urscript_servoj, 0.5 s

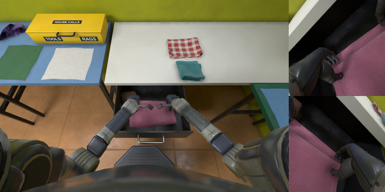R joints 69 22 -106 72 1 -39 40, 449 -164 635, -7 0 -100, 100 5 -7, 38, tips 15 20 124, 21 74 125, 4 73 125, -13 74 122, -28 76 109. L joints -2 6 -30 67 -18 -45 39, 444 50 636, -7 1 -100, -100 5 7, 38, tips 15 -20 124, 21 -73 125, 4 -73 125, -13 -74 122, -27 -76 109. Torso joints 603. Base. Head 0 62. Camera 97 -1 1445, 47 0 -88, 0 -100 0
servoj([1.2085, 0.3918, -1.8560, 1.2612, 0.0213, -0.6838, 0.6960]) # right
rq_move(153) # right
set_thumb([0.015, 0.020, 0.124]) # right
set_index([0.021, 0.074, 0.125]) # right
set_middle([0.004, 0.073, 0.125]) # right
set_ring([-0.013, 0.074, 0.122]) # right
set_little([-0.028, 0.076, 0.109]) # right
servoj([-0.0355, 0.1087, -0.5209, 1.1672, -0.3144, -0.7794, 0.6828]) # left
rq_move(154) # left
set_thumb([0.015, -0.020, 0.124]) # left
set_index([0.021, -0.073, 0.125]) # left
set_middle([0.004, -0.073, 0.125]) # left
set_ring([-0.013, -0.074, 0.122]) # left
set_little([-0.027, -0.076, 0.109]) # left
set_torso([0.603])
set_base([0.000, 0.000, 0.0000])
set_head([-0.0013, 1.0826])

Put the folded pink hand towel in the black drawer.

servoj([1.1955, 0.4023, -1.8641, 1.2514, 0.0175, -0.6751, 0.7212]) # right
rq_move(156) # right
servoj([-0.0382, 0.1111, -0.5221, 1.1557, -0.3176, -0.7715, 0.6910]) # left
rq_move(153) # left
set_base([0.000, 0.000, 0.0001])
set_head([-0.0014, 1.0811])
